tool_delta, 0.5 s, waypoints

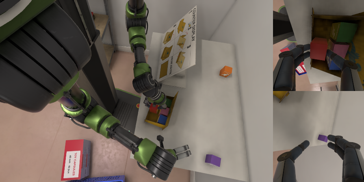R 207 692 4, 74 65 20, 63 -76 17, 48, tips 0 -33 146, 12 32 146, -12 32 147. L 115 769 238, 3 100 -3, 93 -4 -37, 37, tips 0 27 145, 12 -27 146, -12 -27 146. Base. Camera 844, 2 92 39, 100 -2 0

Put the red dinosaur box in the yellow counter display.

R500501500500500500501t500501499i500500500m500500500 L501500511499501499485t500490498i500508498m500508498 B500500500
